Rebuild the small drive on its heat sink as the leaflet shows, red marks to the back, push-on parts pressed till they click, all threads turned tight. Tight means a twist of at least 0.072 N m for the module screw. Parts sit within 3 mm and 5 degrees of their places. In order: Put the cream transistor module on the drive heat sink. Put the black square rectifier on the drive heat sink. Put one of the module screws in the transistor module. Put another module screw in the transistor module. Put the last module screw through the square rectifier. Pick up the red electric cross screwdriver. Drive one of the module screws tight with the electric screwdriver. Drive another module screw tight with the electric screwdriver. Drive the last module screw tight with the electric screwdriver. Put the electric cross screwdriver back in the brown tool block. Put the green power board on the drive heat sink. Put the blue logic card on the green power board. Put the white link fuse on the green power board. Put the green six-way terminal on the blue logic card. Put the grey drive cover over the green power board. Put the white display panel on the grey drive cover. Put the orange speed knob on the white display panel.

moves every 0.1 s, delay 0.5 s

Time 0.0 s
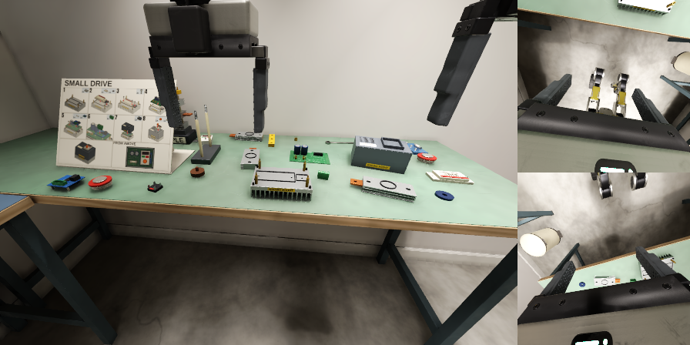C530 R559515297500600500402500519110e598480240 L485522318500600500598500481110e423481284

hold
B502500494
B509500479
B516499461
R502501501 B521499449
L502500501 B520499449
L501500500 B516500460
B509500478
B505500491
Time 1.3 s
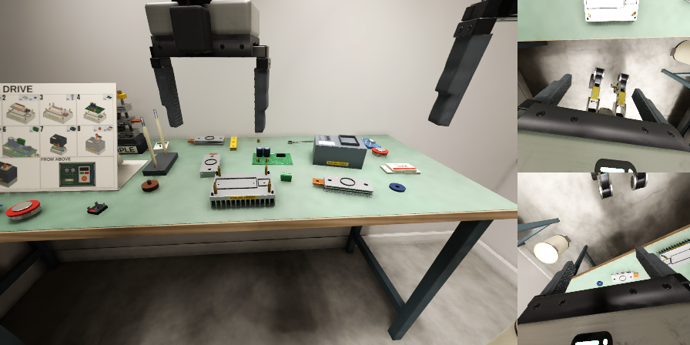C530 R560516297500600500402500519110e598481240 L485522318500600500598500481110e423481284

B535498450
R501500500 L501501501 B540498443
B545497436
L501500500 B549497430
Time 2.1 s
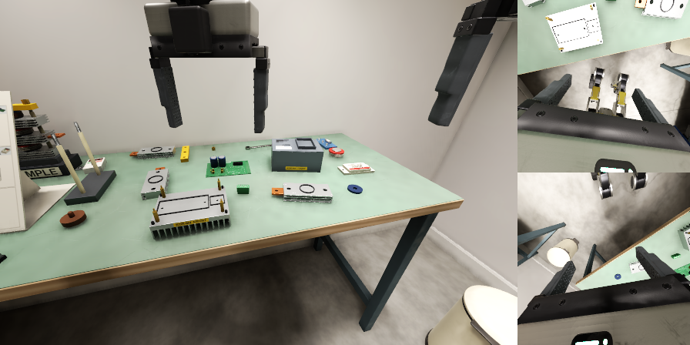C530 R560515297500600500402500519110e599481240 L485522318500600500598500481110e423481284

B556496418
B555496420
B553496423
B551496427
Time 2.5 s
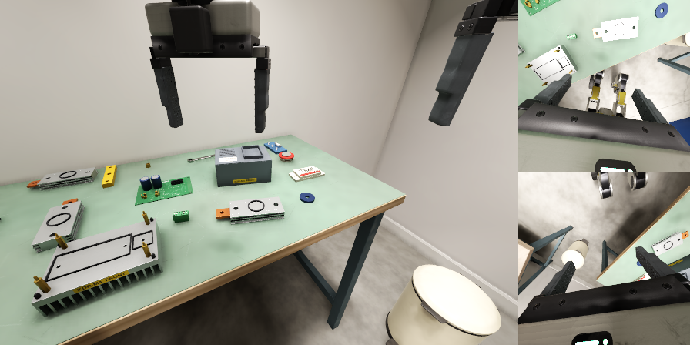C530 R560515297500600500402500519110e598481240 L485522318500600500598500481110e423481284

B547497432
B542498438
B537498446
B532499454
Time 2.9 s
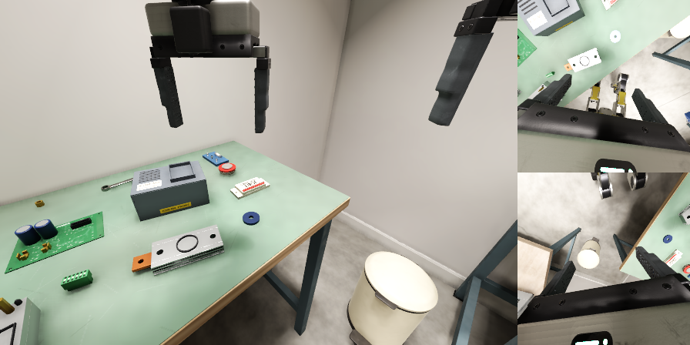C530 R560515297500600500402500519110e599481240 L485522318500600500598500481110e423481284

B526499463
B519499472
L499499499 B512500482
R499500500
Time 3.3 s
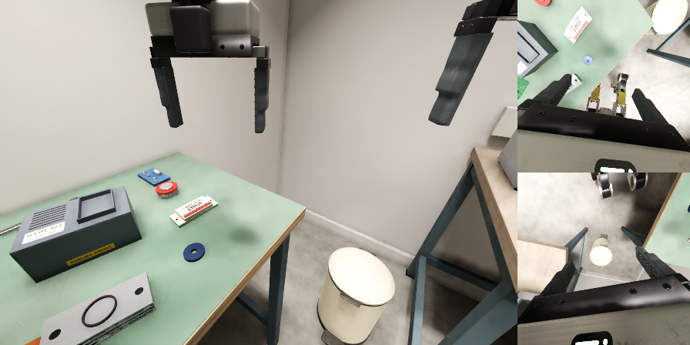C530 R560515297500600500402500519110e598481240 L485522318500600500598500481110e423481284

hold
hold
L500500500
hold
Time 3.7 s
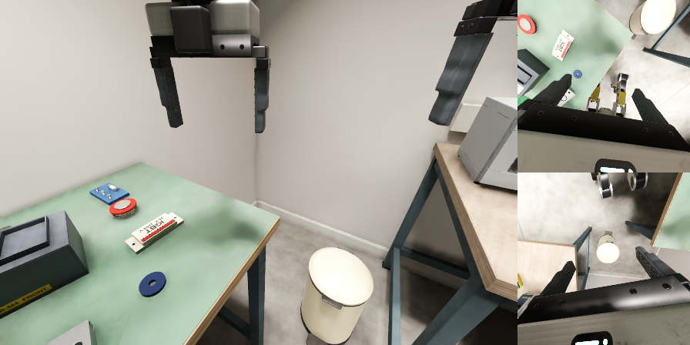C530 R560515297500600500402500519110e598481240 L485522318500600500598500481110e423481284

hold
hold
L494507501500502500500
L487515503500504500460
